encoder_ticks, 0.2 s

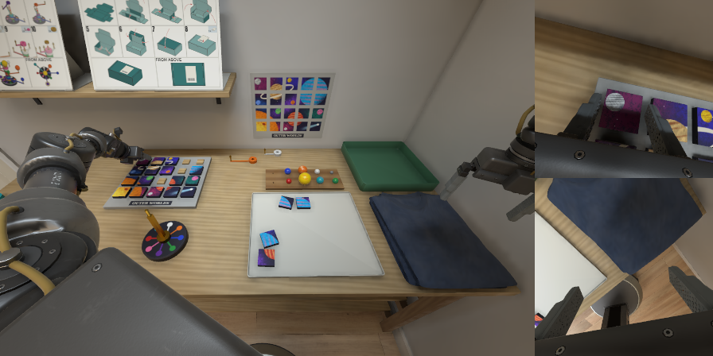R joints 125 20 -125 83 -72 35 149, 590 -231 270, 0 0 -100, 0 -100 0, 110. L joints 74 71 -119 31 -14 24 -67, 492 904 47, 56 32 -77, 49 -87 0, 56. Torso joints 708. Base. Head 29 43. Camera 124 41 609, 64 35 -68, 48 -88 0
3465,2273,622,2996,1230,2441,3743,110,2890,2853,699,2401,1888,2324,1280,56,708,0,0,2048,2373,2538

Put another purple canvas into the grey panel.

3465,2273,621,2996,1230,2441,3742,110,3050,2912,667,2563,1763,2228,1204,18,708,0,0,2048,2373,2538
